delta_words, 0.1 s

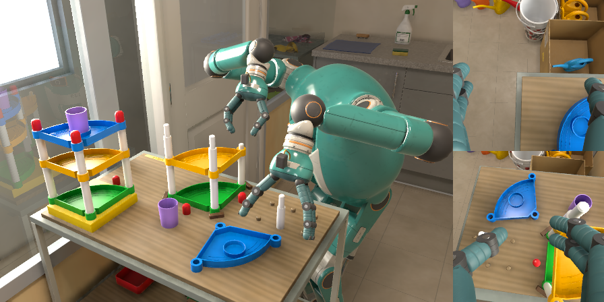R 36 470 1075, -25 77 -59, -93 -2 38, 48, tips 0 -33 145, 12 32 146, -12 32 147. L 92 518 714, -31 82 -48, -84 0 55, 126, tips 0 75 145, 12 -74 147, -12 -74 147. Base. Camera 759, -1 45 89, 100 2 0

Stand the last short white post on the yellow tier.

R right 37 down 32 near 17 ccw 3 open 1t500500500i500500500m500500500 L right 0 B500500500
